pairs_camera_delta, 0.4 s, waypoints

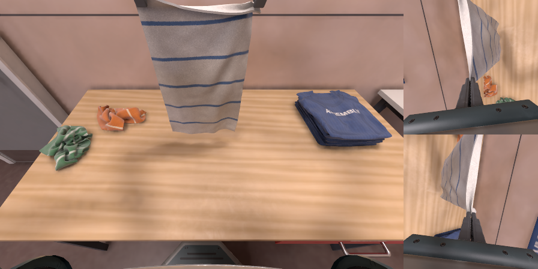R 131 -304 365, 0 8 100, 1 -100 8, 3. L -136 -303 363, 0 8 100, 0 100 -8, 3. Base. Head 0 50. Camera 1439, 0 -64 -77

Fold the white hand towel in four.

R: position x=-5 y=-8 z=+8 grip=+3 | L: position x=-6 y=-9 z=+7 rotation rx=+0.1 ry=+0.0 rz=+0.0 grip=-1
